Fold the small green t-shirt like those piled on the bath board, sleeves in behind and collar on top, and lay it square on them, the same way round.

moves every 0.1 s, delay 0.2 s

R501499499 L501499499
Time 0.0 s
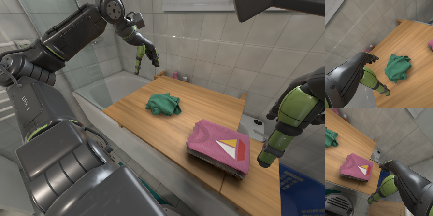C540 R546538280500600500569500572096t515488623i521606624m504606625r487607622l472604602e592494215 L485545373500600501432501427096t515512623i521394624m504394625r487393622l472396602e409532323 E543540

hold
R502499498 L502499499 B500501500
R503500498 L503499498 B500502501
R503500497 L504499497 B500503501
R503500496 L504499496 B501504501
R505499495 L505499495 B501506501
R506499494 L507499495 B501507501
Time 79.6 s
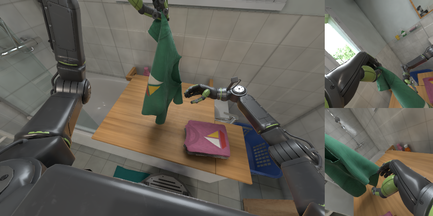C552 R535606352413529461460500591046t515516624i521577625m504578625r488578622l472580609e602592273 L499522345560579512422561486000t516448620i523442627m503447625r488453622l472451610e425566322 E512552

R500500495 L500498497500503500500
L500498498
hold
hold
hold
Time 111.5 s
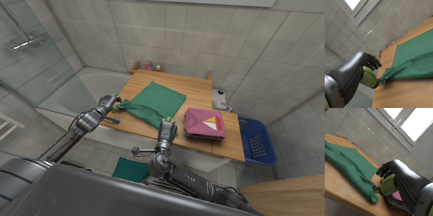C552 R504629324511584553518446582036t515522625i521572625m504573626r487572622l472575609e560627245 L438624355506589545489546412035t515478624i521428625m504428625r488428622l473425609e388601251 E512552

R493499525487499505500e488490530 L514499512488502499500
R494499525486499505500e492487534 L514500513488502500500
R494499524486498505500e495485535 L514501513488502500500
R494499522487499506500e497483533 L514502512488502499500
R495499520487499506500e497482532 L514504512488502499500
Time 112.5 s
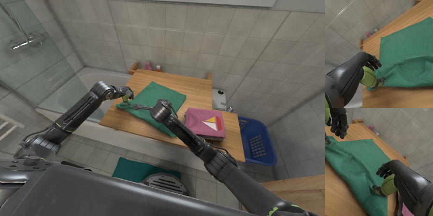C552 R495630345492599507518495598036t515522625i521572625m504573626r487572622l472575609e554612275 L451629366510599502484504401035t515478624i521428625m504428625r488428622l473425609e397599283 E512552

Re501495506 L503501501
L502499499499500500500
hold
hold
hold
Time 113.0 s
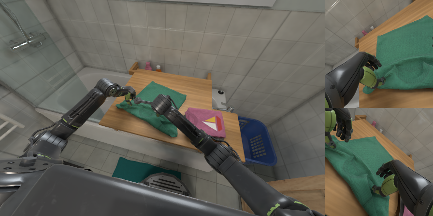C552 R495630347490599501517500599036t515522625i521572625m504573626r487572622l472575609e554609278 L453630367510599498483499401035t515478624i521428625m504428625r488428622l473425609e399599285 E512552

hold
L500498499
L499498498
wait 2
L501499499
hold
R500499499499501501500i500501500r500501500 L500498500
R499499499498502501500e498495505 L499496501500501500500
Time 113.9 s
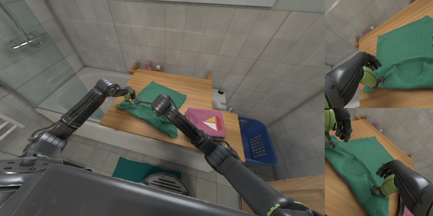C552 R495630347490599502517500599036t515522625i521572625m504573626r487572622l472575609e554609278 L453630367510599498483499401035t515478624i521428625m504428625r488428622l473425609e399599285 E512552

R498500500496504500500e497491510 L496494503501503500500
R497502502494506500500e495487513 L494492504501505500500
R495504502491508501500e492485514 L493491505500506500500
R494504502490509501500e489483515 L493490506500506500500
R495506501489510501500t500499500e489483514 L494491506500507500500
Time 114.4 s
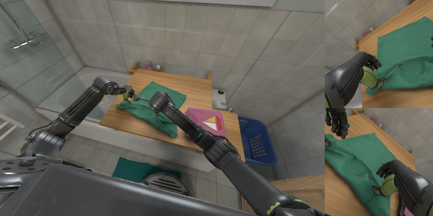C552 R493631347489599493525510596036t515521625i521573625m504573626r487573622l472575609e552604283 L450627369510599497477500403035t515478624i521428625m504428625r488428622l473425609e397597286 E512552

R496508501489510501500e489484512 L494492505500507500500
R497509500489510501500e489484511 L495492503500507500500
R497509499490510501500e489485510 L497494502500508500500
R499510499491508500500e491487508 L498496501501507500500
R500511497494505500500e494493504 L500498500500504500500
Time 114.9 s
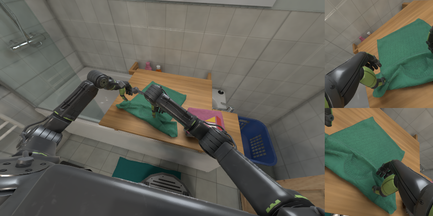C552 R490635347485596477541528587037t515521625i521573625m504573626r487573622l472575609e548598288 L447624372510599496465499406035t515478624i521428625m504428625r488428622l473425609e396594288 E512552

R500511496497503500500e497497502 L500498499500502500500
R499512496e499499500 L501498499
R500511497e501500500
R500508497e502499501
R501504497e501499501
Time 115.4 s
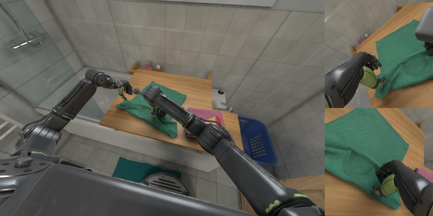C552 R489642346483594470547534582037t515521625i521573625m504573626r487573622l472575609e546594290 L447623372509599496460500409035t515478624i521428625m504428625r488428622l473425609e396593289 E512552

Re500499500
R500499499500500501500
R500499499
hold
hold
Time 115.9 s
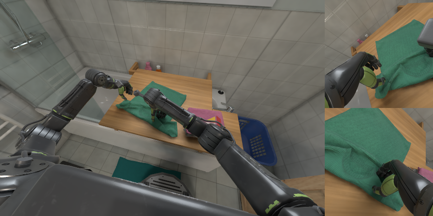C552 R489644345483594470546534582037t515521625i521573625m504573626r487573622l472575609e547595290 L447624372509599496460500408035t515478624i521428625m504428625r488428622l473425609e396593289 E512552

Rt500506500i500495500m500494500r500494500l500495500
hold
Ri500495500l500495500
Rt501507498i500496499m500498499r500494500l500494500
Rt502520494i499490497m500494498r500494500l500494500
Rt503532488i499484495m500491497
Rt503531486i499484494m500491496
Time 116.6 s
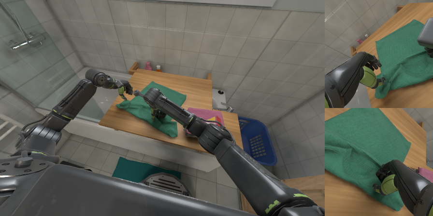C552 R489644345483594470546534582022t515529624i521566625m504566625r487566622l472568609e547595290 L447624372509599496460500408035t515478624i521428625m504428625r488428622l473425609e396593289 E512552

Rt502520490i500488496m500492497r500497500l500497500
Ri500487496m500495499r500497500l500496500
Rt503514493i499486495m500496500r500497500
Rt504515493i499485495m500496500r500496500l500496500
Rt504515492i498485494m500496499l500497500
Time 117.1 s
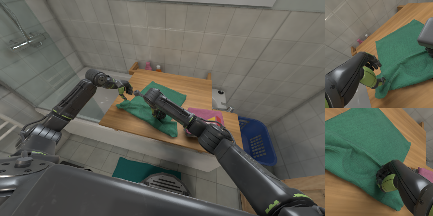C552 R489644345483594470546534582000t515550617i521559623m504556621r487560622l472562609e547595290 L447624372509599496460500408035t515478624i521428625m504428625r488428622l473425609e396593289 E512552

Rt504516492i499483494m501495499r500496500l500496500
Ri498483493m501494498r500497499
Rt505516491
Rt504517491i499482493m500493498r500497500l501498500
hold
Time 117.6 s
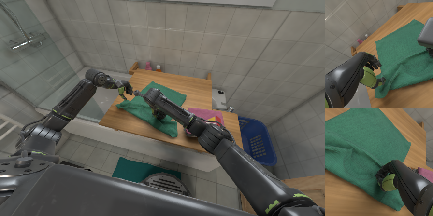C552 R489644345483594470546534582000t514552618i521557624m504555623r487555622l472557609e547595290 L447624372509599496460500408035t515478624i521428625m504428625r488428622l473425609e396593289 E512552

Rt505517490m500492497l500498500
Rt504517490i497483493m501492497r500498500l500498500
Rl500498500
Rt505517490
Rt505518489i501480491m501492496r500499500l500499500
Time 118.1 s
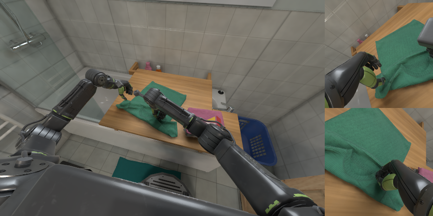C552 R489644345483594470546534582000t514553618i518557625m504553624r487551622l472554609e547595290 L447624372509599496460500408035t515478624i521428625m504428625r488428622l473425609e396593289 E512552

Rt505519489l500499500
hold
Rt503514492i495491495m500493497r500499500l500499500
Rt503510494i496495498l500499500
hold
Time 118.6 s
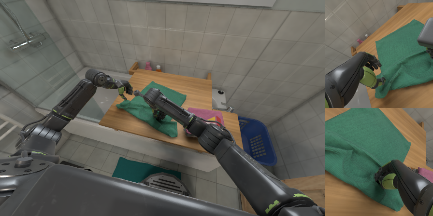C552 R489644345483594470546534582000t516561614i524544620m504550622r487551622l472552609e547595290 L447624372509599496460500408035t515478624i521428625m504428625r488428622l473425609e396593289 E512552

Ri497492496m501495498r500499500l500499500
Ri498490495
Rt505508496i499491496
R500498498501500499500t505498502i501497499m501498499r500502500l500502500
R500497497502500499500t503480509i501508503m501506501r500508500l500506500e502495504
